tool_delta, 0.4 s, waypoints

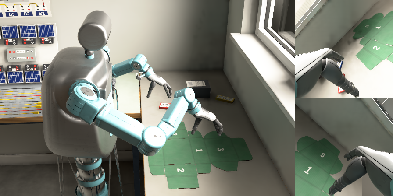R 248 930 1360, 0 100 0, 100 0 -1, 96, tips 15 -12 123, 21 106 124, 4 106 125. L 45 950 1753, 0 100 0, -100 0 1, 96, tips 15 12 123, 21 -106 124, 4 -106 125. Base. Camera 1898, -1 48 88, 100 2 0

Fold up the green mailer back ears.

R499499499500500500500 L501501499500500500500 B506513492
